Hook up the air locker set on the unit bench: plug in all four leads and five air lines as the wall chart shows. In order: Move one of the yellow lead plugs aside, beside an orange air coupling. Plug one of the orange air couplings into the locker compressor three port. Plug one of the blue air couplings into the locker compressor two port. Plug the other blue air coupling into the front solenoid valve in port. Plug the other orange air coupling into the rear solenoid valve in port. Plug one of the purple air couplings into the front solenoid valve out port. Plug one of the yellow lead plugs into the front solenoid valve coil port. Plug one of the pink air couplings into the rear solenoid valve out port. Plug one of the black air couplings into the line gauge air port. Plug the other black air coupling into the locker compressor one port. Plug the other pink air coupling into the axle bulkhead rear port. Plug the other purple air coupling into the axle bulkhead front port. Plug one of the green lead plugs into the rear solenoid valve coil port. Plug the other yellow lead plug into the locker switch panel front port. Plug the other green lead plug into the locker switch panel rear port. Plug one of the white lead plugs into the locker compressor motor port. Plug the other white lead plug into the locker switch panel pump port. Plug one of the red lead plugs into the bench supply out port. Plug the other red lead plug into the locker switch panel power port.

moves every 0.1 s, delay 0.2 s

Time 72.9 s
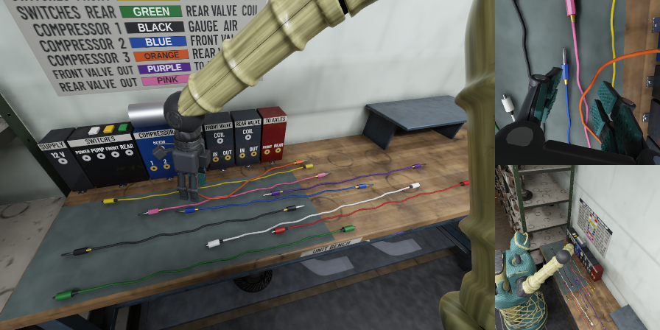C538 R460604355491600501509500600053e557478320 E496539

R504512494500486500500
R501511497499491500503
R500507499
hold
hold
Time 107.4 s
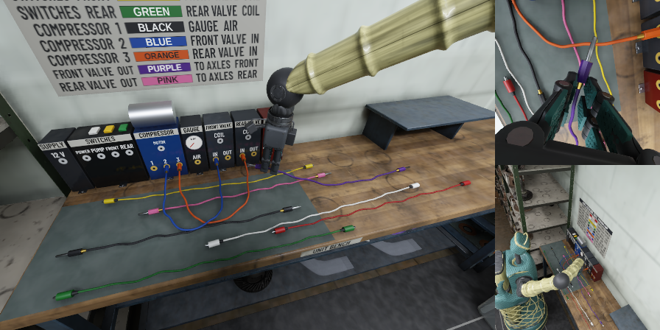C538 R514596371492600503531500595013e607482309 E496539

R482501501500518500500
R482500502500518500500
R482499502501518500500e473488496
R481500501501518500500e473489496
R481501501500518501500e471489495
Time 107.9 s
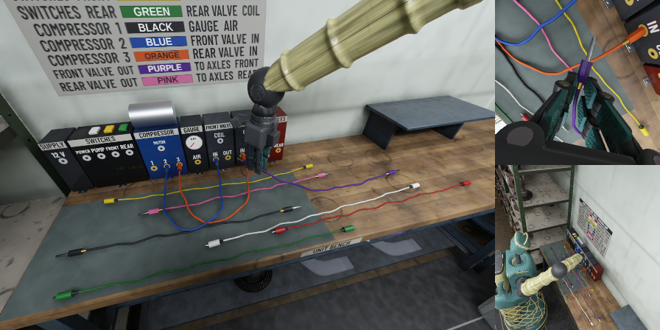C538 R505595371493600505558500581013e590474308 E496539

R482501502500518501500e469490494
R482501502500518500500e469491494
R482503503500518500500
R482508506500518500500
R483514508500517500500
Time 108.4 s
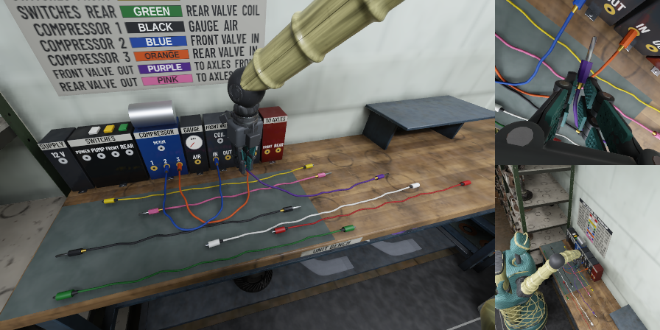C538 R494595373495600507585500553013e573469306 E496539

R487521510500515500500
R491526513501512500500
R494525512501507500500
R497519509500504500500
R499510504
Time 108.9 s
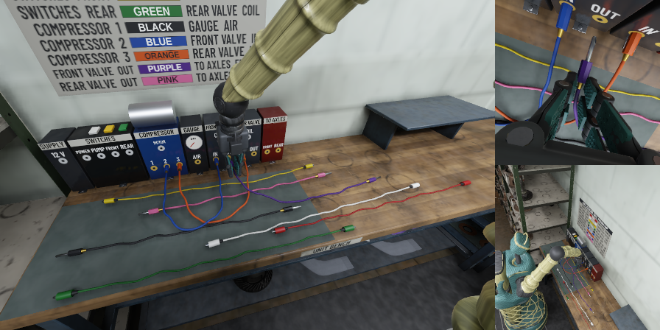C538 R487604377498600508596500529013e554469309 E496539

R500504500
hold
hold
R498500505
R496499509
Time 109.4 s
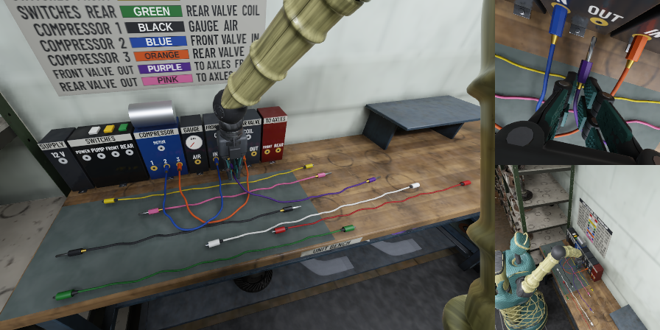C538 R486609380498600508597500526013e550471312 E496539

R496500511500501501500e503504506
R497500513e503505507
R497501514e501505507
R496501514501500500500e499505506
R496501514
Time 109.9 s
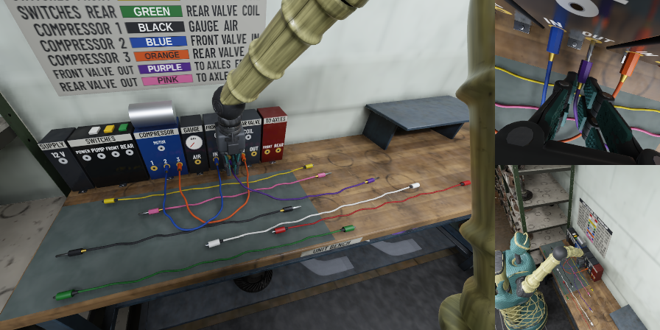C538 R485608385497600508597501525013e550474315 E496539

R496502517502500500500
R495502518503500501500
R494502521504500501500
R495502516
hold
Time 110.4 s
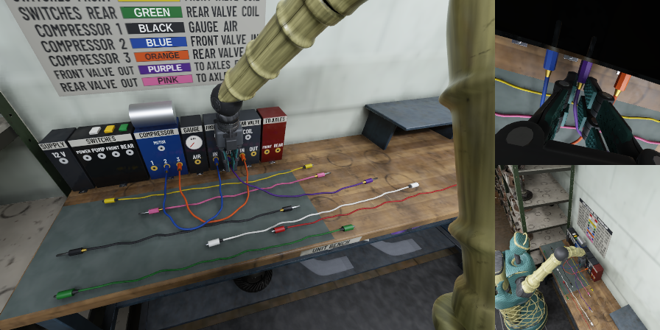C538 R483608390498600508597500525013e549477320 E496539

R497502512
hold
R497502511
R498501507502500501500
R499501503501500501513
R499501502
hold
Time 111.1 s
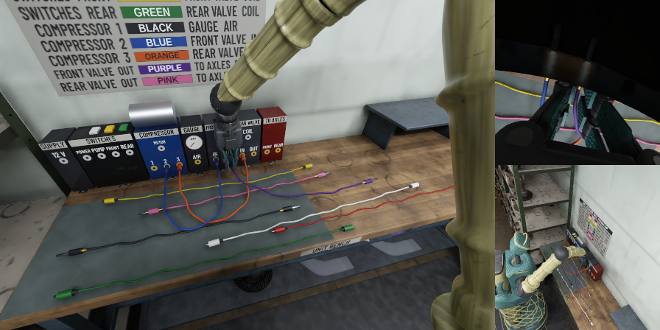C538 R483608391498600508597500525013e549477320 E496539

R501500499
R501499499
R501495496500501500500
R503490491500503500500
R512485488500509500500
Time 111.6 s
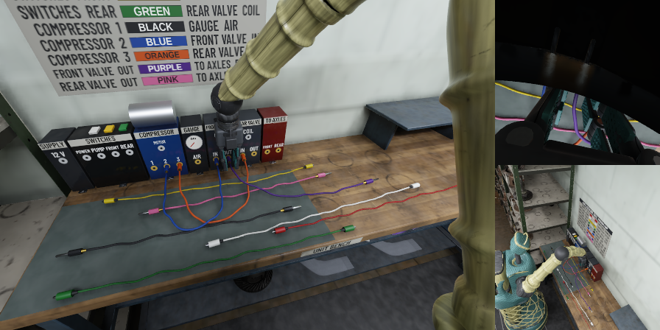C538 R483608391498600509597500525026e549476318 E496539

R521484489500514500500
R527491495500516500500
R530499500499517500500e507492488
R531503503499518499500e506494492
R531502504500518499500
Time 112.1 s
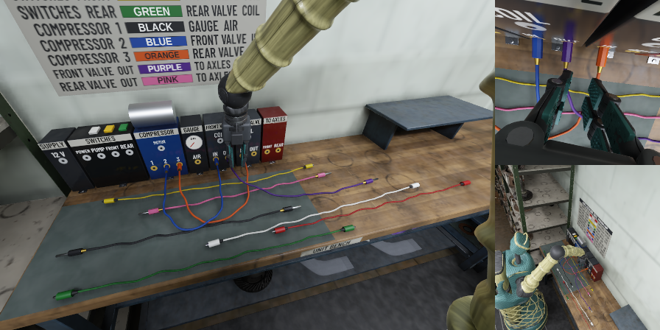C538 R490601387499600509600501510026e551470309 E496539

R531502503500517500500
R531503504500517500503
R532503506500518499500
R531503506500518499505
R530502506500517499500
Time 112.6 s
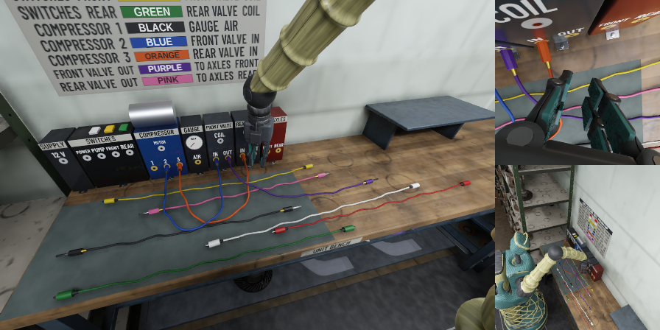C538 R509602389502600508596501473028e554467306 E496539

R530502506500518500506
R530503507500518500500e503499498
R530503508500517499505e503500499
R530503509500517499500
R530503509500518500506
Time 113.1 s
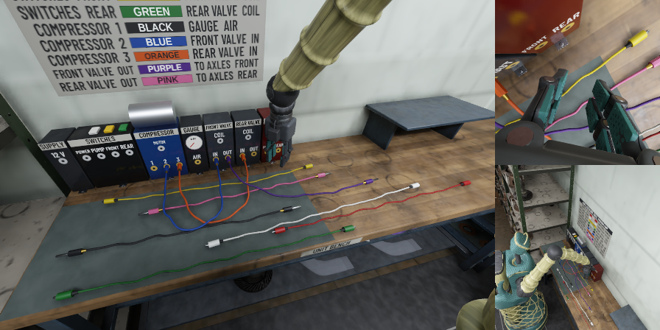C538 R526603392504600507581500442039e554467305 E496539

R529503508500517500500
R529504509500517499504
R525507508500517499500
R519512506500517500500
R512514503500513500500
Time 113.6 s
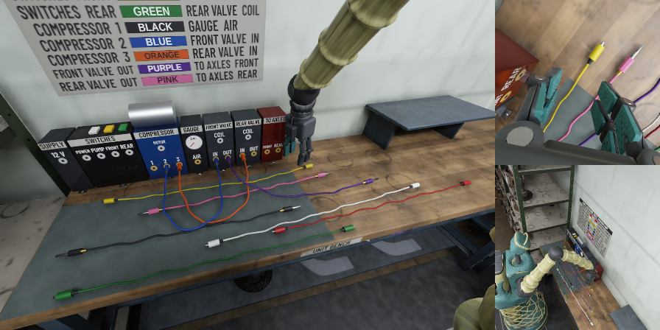C538 R540604397506600505561500421054e554468307 E496539

R506513501500508499500
R501507500501504499500
R499502500
hold
hold
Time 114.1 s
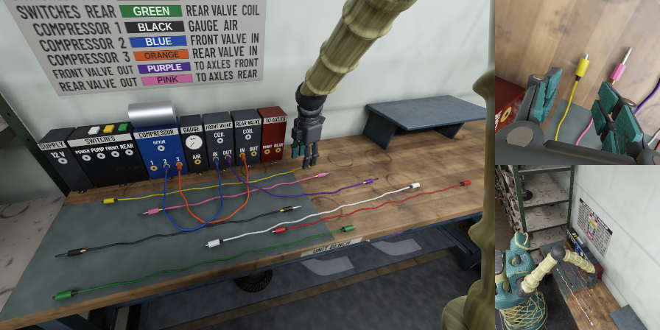C538 R548610399508600503540500408056e551471311 E496539

R502508502500504500466
R504514503499507500500
R504511503499505500500
R502505501
R500508499e503501502
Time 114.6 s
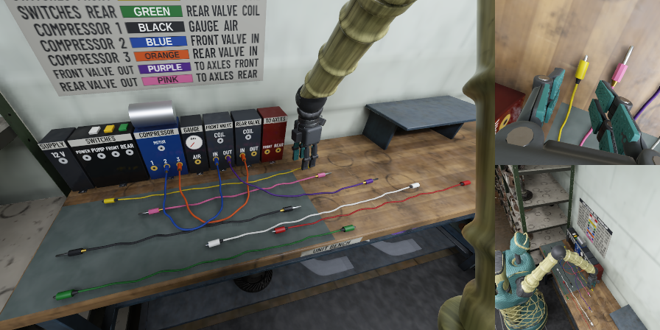C538 R549612400508600502535499406037e550472313 E496539

R499515499e502504506
R499517501e500505506
R500513500e499503504
R500506499e500500501
hold
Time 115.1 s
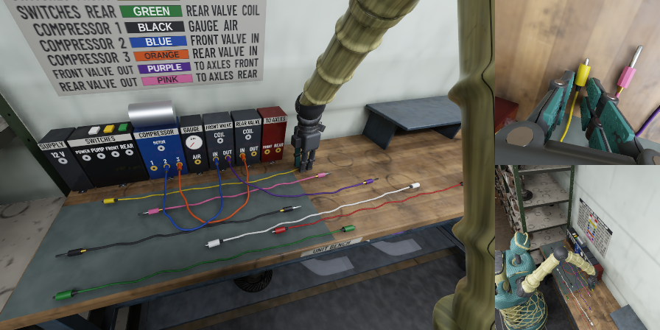C538 R549618400508600502534499406022e550475316 E496539

hold
R500505500500500499490
R500505500500500499490
R500505500500500499490
R500505500500500500493
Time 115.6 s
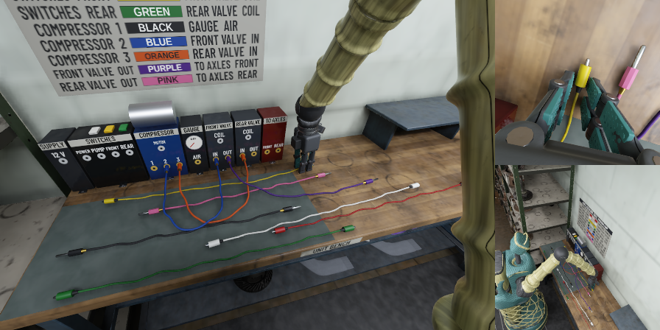C538 R549619401508600503533500406022e550475317 E496539

R500505500500500500493
R500505500500500500493
R500501500
R500493500499499500500
R499477499500497500500
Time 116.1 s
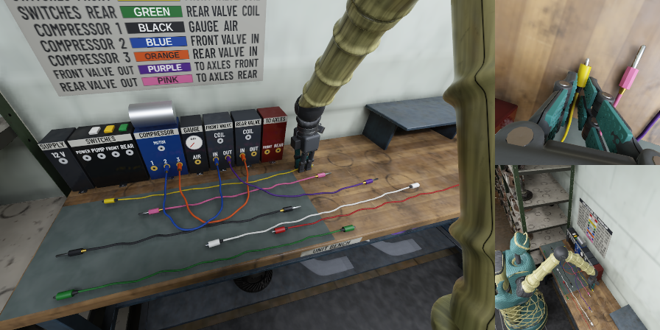C538 R549619401508600503533500406013e550475317 E496539

R497460499500496500500
R491454496500492500500
R482458494500487500500e508481471
R474468492500483500500e507485475
R469478490499482500500e504490481
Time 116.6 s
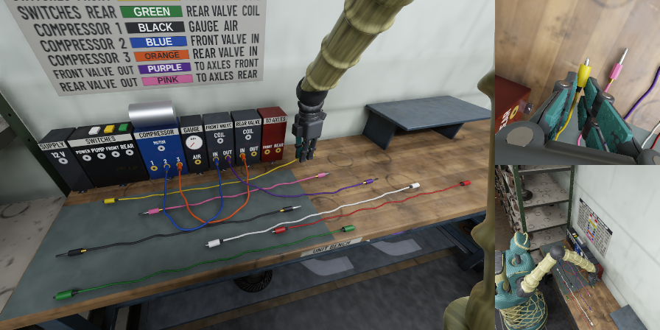C538 R548604400508600504540500409013e551469308 E496539

R468488490499482500500e503493487
R468493490500482500500e503494490
R467494490500482501500
R467494489500482501500
R466494489500481500500
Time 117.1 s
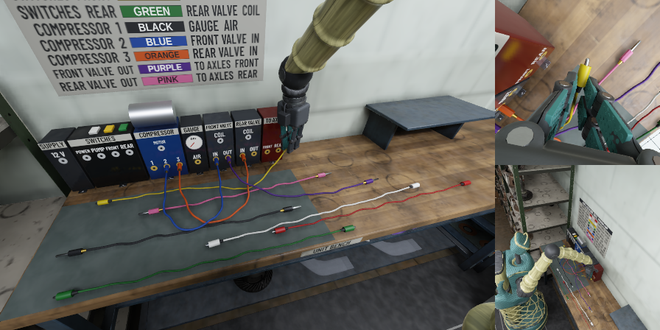C538 R532592395507600506568499427013e553463299 E496539

R466495489500481500500
R466495490499482501500
R466494490499482501500
R467494490500482500500e505499498
R467494489500482500500
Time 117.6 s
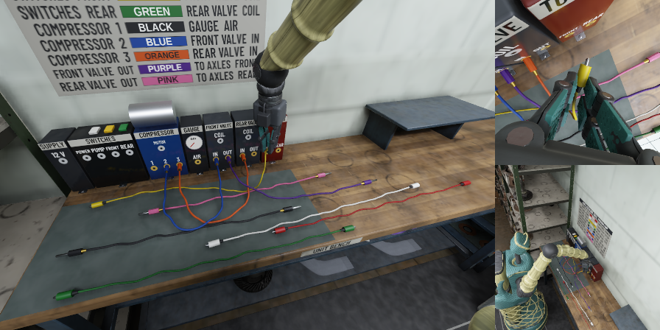C538 R515589389505600508588499453013e553462296 E496539

R467494489500482501500
R467494489500481501500
R467495490500481501500
R467496491500482500500
R470501496500482500500
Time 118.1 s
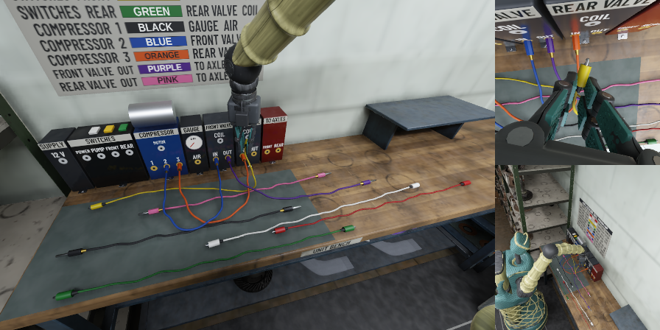C538 R495585382501600509599499489013e553462296 E496539

R474510504499483500500
R482516510499486501500
R490517512500491501500
R496512509e503508513
R499505504501499500500e503503505
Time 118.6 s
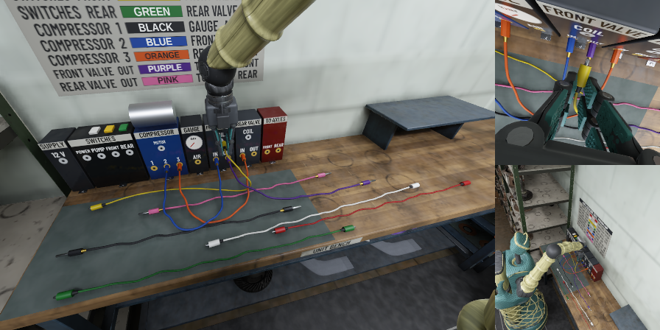C538 R480587382499600508598499522013e551466304 E496539

Re502500499
R500501499
hold
hold
R498500504499500500500
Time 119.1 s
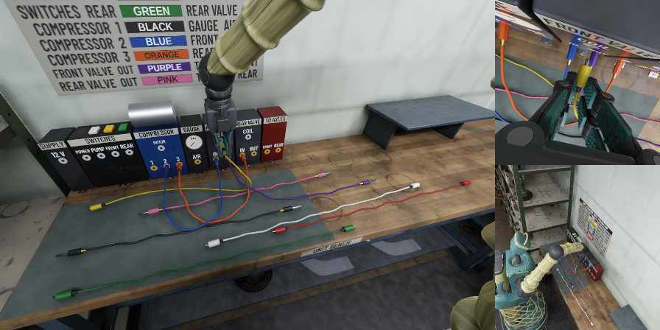C538 R479590385498600509597500525013e552469308 E496539

R497500508498500500500
R497501510
R497501510
R498500508
R498501509
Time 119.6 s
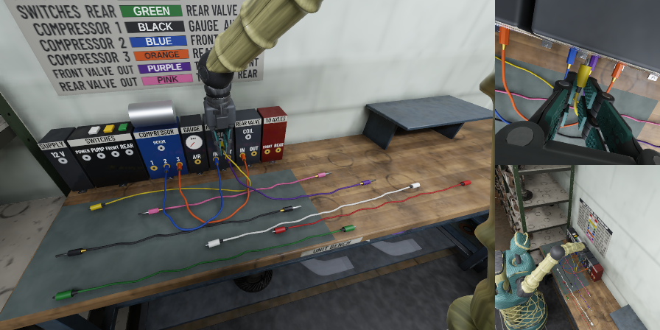C538 R478589387498600507597500525013e551470310 E496539

R497501511501500501500
R497501511502500501500
R497502508
hold
hold
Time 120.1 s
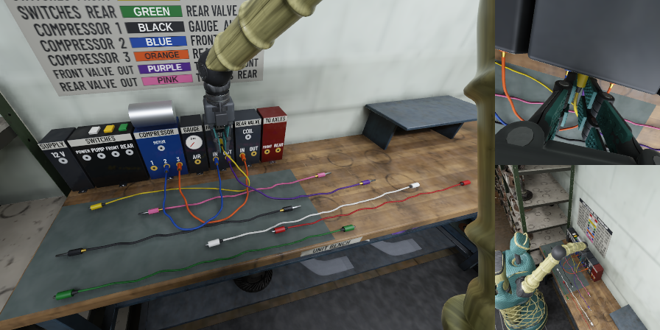C538 R477589391498600506597500526013e550472313 E496539

R498501505
R499501502501499500513
hold
hold
R501500499
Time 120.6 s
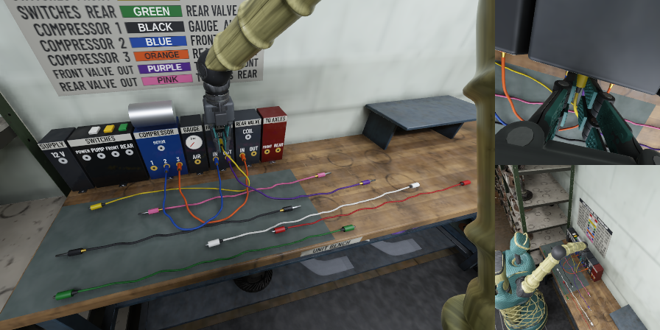C538 R477589391499600506597500526019e550472313 E496539

R501499498501501501500
R501494497
R503486493500503500500
R510478488500507500500
R519475486500511500504
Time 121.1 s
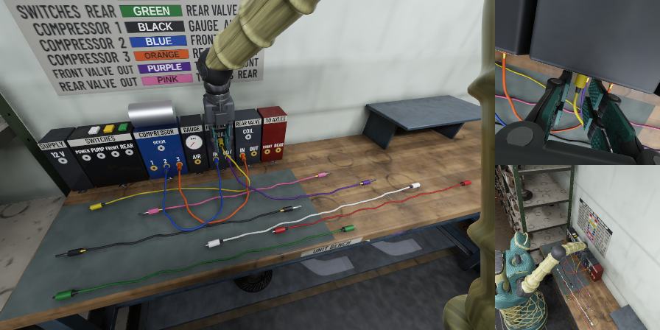C538 R477589391498600507597500525026e551471311 E496539

R527488490500515500500
R534504496500518499507e509491485
R537513500500518499500e508494490
R538514501500518500504e506494490
R539514500500518500500
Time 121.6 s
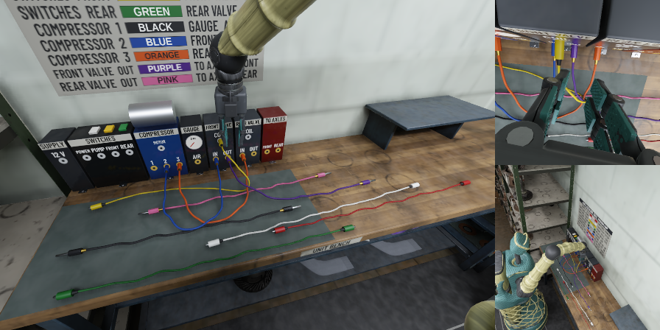C538 R487580386499600508600500506033e555464301 E496539

R538514500500518500503
R538514500500519499500
R538514500500519499503
R538514499500518499500
R538514500500518499504e503498496
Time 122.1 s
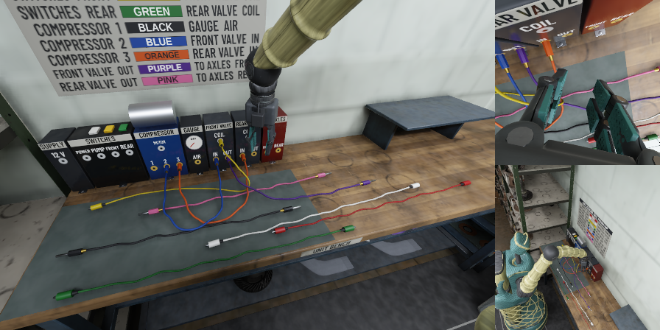C538 R510588386502600507594501467040e557462296 E496539

R537514500500518499500
R537514500500518499503
R537514500501518499500
R537514500501518500503
R538514500500518500500
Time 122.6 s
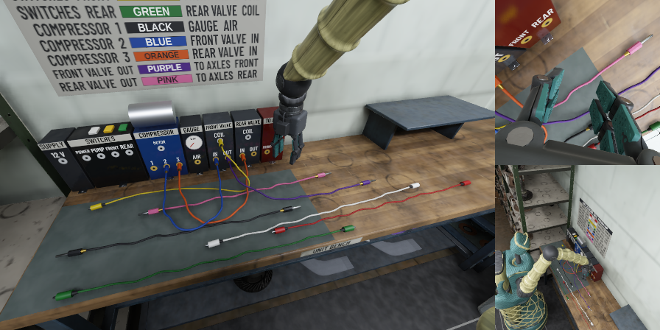C538 R531596386505600506578500437050e558462296 E496539

R537515500500518499503e501502504
R533518500500518499500
R526520500500517499500
R515519500500514499500
R506515500500509499500
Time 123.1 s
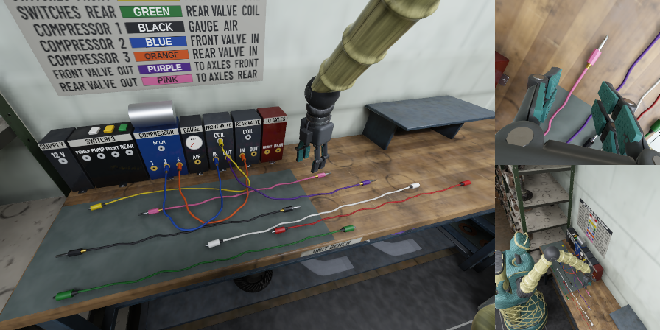C538 R552604387507600504551500414056e559464299 E496539

R502508499500504499500
hold
hold
R499501500
hold
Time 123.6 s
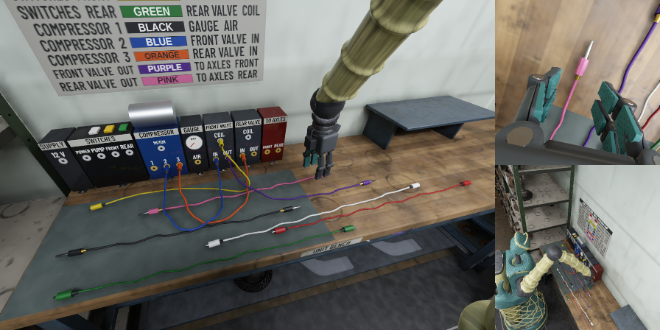C538 R556610387508600503538500407056e555466303 E496539

hold
R499508502500505500466
R499515504500509500500
R499512503500507500500
R499505501
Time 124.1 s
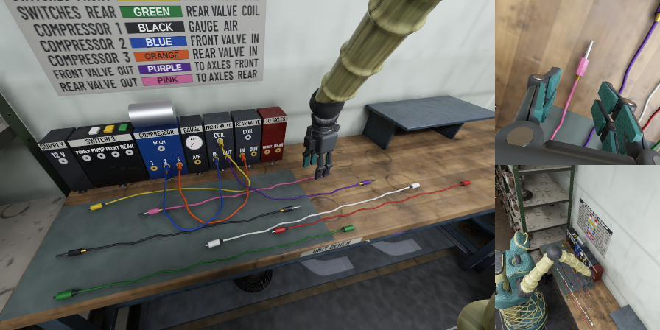C538 R556611387508600503535500406051e554466304 E496539

R500507499
R500515500
R499517501
R499513500
R500507499
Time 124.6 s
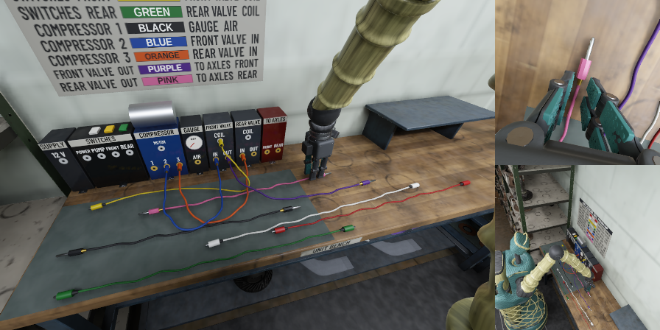C538 R556616388509600502529500404022e552469309 E496539

hold
R500506499500500500490
R500506499500500500490
R500506499500500499490
R499506501500500499493
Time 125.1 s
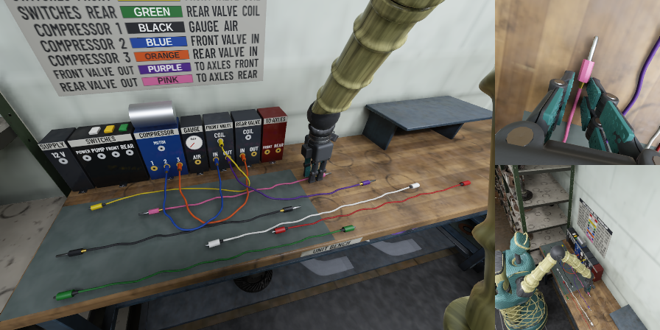C538 R556619388508600503529500404021e553470310 E496539

R499506501500500500493
R499506500500500500493
R495505499
R488505497e496498497
R479504494
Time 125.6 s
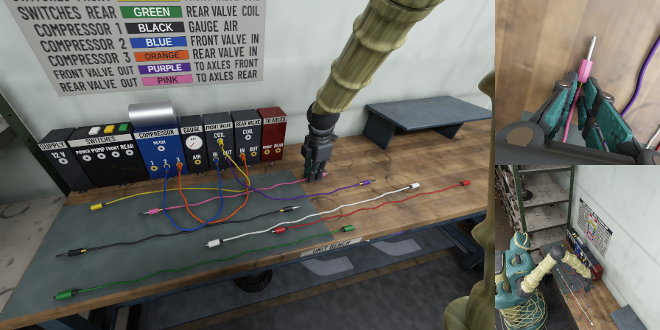C538 R556619388508600502529500404013e552470310 E496539

R471503491
R466502490
R466501490
R472493491500499500500
R479479493500498500500
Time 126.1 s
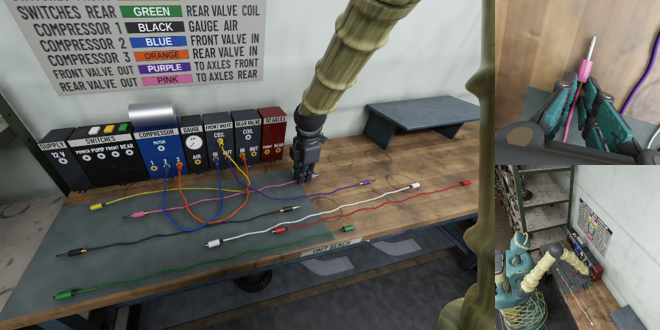C538 R546619385508600502529500404013e544469308 E496539

R486465495500496501500e506483471
R492457497500492501500e515481468
R494462499500488500500e518484473
R491474500500484500500e517490482
R489485500499482500500e517494490
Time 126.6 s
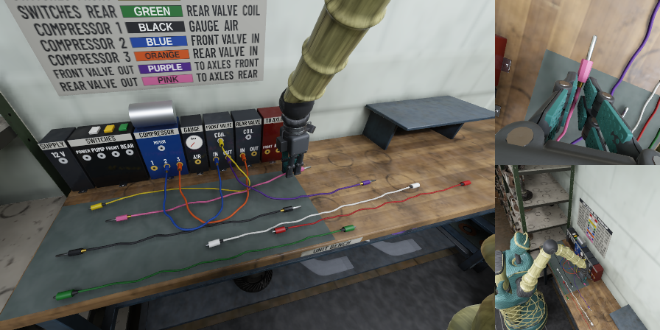C538 R534605381508600504536500407013e542463296 E496539

R489491500499481500500
R490494500500481500500
R491496499500482500500
R490498499500482500500
R489499499500481500500
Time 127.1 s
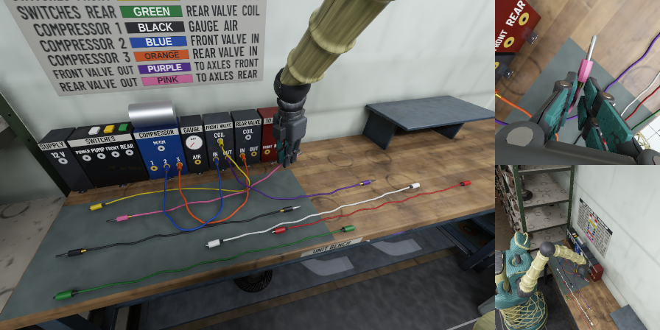C538 R528596381507600506565500424013e550460291 E496539

R488500499500481501500
R488501499500481501500
R489501499500481500500e518503503
R489501499500482500500e518503504
R489502499500482500500
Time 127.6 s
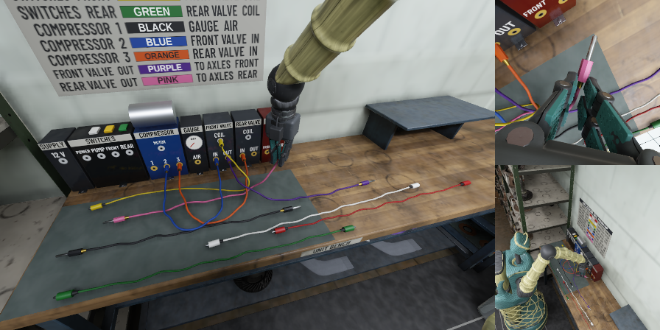C538 R523595380504600508588500452013e558460292 E496539

R489503500500481500500
R489504500500481500500
R489505501500481500500
R489507502500481501500
R489510503500482501500
